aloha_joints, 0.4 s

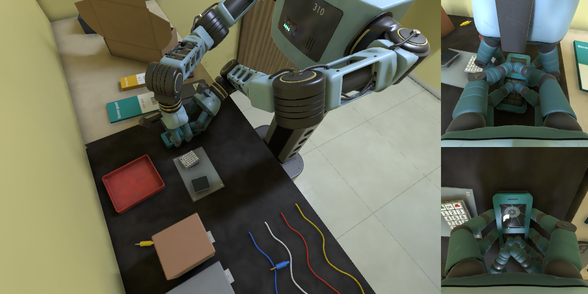R joints 63 -8 -49 55 41 -104 132, 541 24 24, 0 1 -100, 7 -100 -1, 46, tips 19 -33 130, 19 29 131, -19 29 131, -19 -33 131. L joints 93 5 -122 107 -152 97 39, 512 23 43, 88 21 -43, 23 -97 0, 0, tips 19 5 130, 19 -8 130, -19 -7 129, -19 6 129. Torso joints 707. Base. Camera 622 405 597, -27 -42 -87, -88 48 4
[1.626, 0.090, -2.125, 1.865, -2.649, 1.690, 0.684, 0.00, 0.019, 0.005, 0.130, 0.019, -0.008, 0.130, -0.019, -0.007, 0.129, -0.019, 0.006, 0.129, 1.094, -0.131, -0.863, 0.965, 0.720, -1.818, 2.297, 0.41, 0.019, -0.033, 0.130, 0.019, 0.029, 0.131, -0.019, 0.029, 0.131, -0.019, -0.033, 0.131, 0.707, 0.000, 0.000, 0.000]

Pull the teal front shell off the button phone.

[1.726, 0.090, -2.108, 1.989, -2.546, 1.743, 0.724, 0.00, 0.019, 0.003, 0.130, 0.019, -0.004, 0.129, -0.019, -0.004, 0.129, -0.019, 0.004, 0.129, 1.100, -0.133, -0.860, 0.967, 0.723, -1.830, 2.300, 0.27, 0.019, -0.002, 0.119, 0.019, -0.016, 0.107, -0.019, -0.016, 0.107, -0.019, 0.013, 0.109, 0.707, 0.000, 0.000, 0.000]
